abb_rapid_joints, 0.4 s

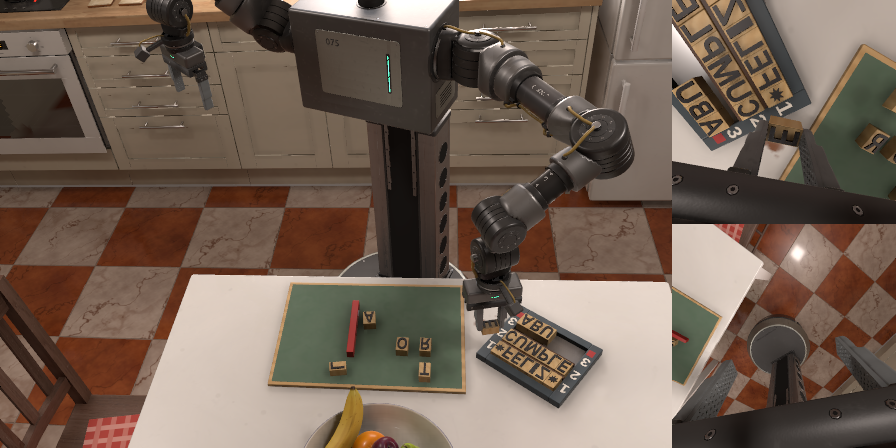R joints 156 42 -125 130 -72 44 -170, 371 -300 1192, 0 0 -100, -34 -94 0, 110. L joints 93 60 -117 105 -66 -5 -12, 445 441 831, 0 0 -100, 57 -82 0, 35. Torso joints 735. Camera 1389 721 1999, -62 -42 -66, -48 87 -10
T_ROB_R: MoveAbsJ [156.4,42.0,-125.3,129.5,-71.6,44.2,-170.3], vmax, fine, tool0;
T_ROB_R: g_MoveTo 110.0;
T_ROB_L: MoveAbsJ [92.5,60.3,-117.1,105.4,-65.6,-5.2,-11.9], vmax, fine, tool0;
T_ROB_L: g_MoveTo 34.9;
Set_torso [735.2];

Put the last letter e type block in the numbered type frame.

T_ROB_R: MoveAbsJ [156.4,42.0,-125.4,129.5,-71.6,44.2,-170.4], vmax, fine, tool0;
T_ROB_L: MoveAbsJ [90.0,74.1,-115.5,100.1,-64.9,-4.2,1.1], vmax, fine, tool0;
T_ROB_L: g_MoveTo 29.0;
